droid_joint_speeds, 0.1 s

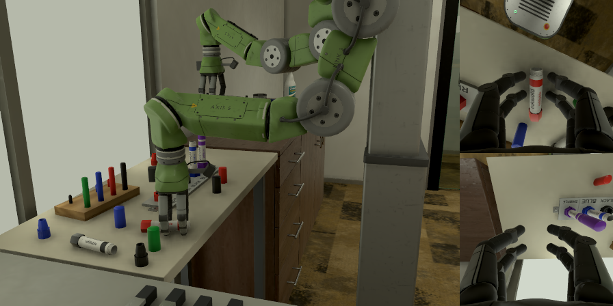R joints 26 -20 86 50 114 155 -2, 442 -371 206, 0 0 -100, 0 100 0, 35, tips 18 -26 147, 18 26 146, -18 26 146, -18 -26 146. L joints 2 -52 58 87 42 -111 -35, 320 182 17, 4 -10 -99, -36 93 -10, 34, tips 18 25 146, 18 -25 147, -18 -25 147, -18 25 147. Torso joints 787. Base. Camera -81 947 398, 32 -91 -25, -94 -33 -2

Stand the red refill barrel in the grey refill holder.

[0.00, 0.00, 0.00, 0.00, 0.00, 0.00, 0.00, 0.72, 0.000, 0.000, 0.000, 0.000, 0.000, 0.000, 0.000, 0.000, 0.000, 0.000, 0.000, 0.000, 0.00, 0.00, 0.00, 0.00, 0.00, 0.00, 0.00, 0.83, 0.000, -0.055, 0.000, 0.000, 0.061, 0.000, 0.000, 0.060, 0.000, 0.000, -0.059, -0.001, 0.000, 0.000, 0.000, 0.00]
